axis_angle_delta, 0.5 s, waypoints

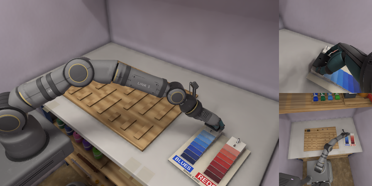R 550 -484 70, 52 -7 -85, -10 -99 1, 32, tips 13 9 104, 12 70 106, 5 38 53. Base. Camera -26 -636 651, 58 53 -62, 65 -76 -4

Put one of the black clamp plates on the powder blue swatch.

position: 0.0 0.0 -0.7; rotation: 0.08 0.70 0.71 0.7; gripper: 1.7; thumb: 0.1 1.5 -0.2; index: 0.1 -1.5 -0.2; middle: 0.0 0.0 0.0
base: 0.0 0.0 0.0
